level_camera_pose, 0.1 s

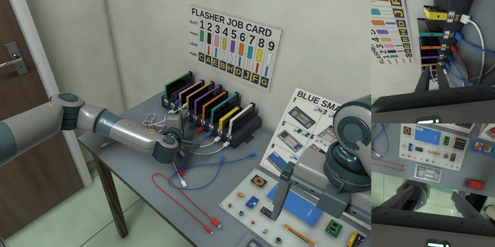R 222 469 248, 0 100 0, 77 0 -64, 128. L -10 661 846, 23 22 95, 6 97 -24, 21. Base. Camera 756, -1 64 77, 100 1 0
R556617312500600500577500436128 L497665462523522595506597476021 B500500500

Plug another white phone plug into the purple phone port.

L497666459538533587507592462021
